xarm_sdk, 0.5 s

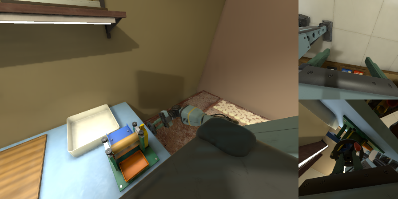R 429 -317 917, -1 99 -14, -62 -12 -78, 24. L 13 324 417, -1 0 -100, 2 100 0, 110. Base. Camera 100 -50 1447, 67 -46 -59, -57 -82 0
right.set_servo_cartesian([428.7, -316.5, 917.1, -100.1, 37.6, -5.5])
right.set_gripper_position(186)
left.set_servo_cartesian([13.1, 323.6, 416.9, -179.7, -0.5, 179.0])
left.set_gripper_position(850)
base.move(0.0, 0.0, 0.0)

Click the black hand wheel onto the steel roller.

right.set_servo_cartesian([420.6, -304.3, 890.2, -90.3, 45.1, 0.7])
right.set_gripper_position(2)
left.set_servo_cartesian([13.3, 323.4, 416.9, -179.7, -0.5, 179.0])
base.move(0.0, 0.2, 0.0)
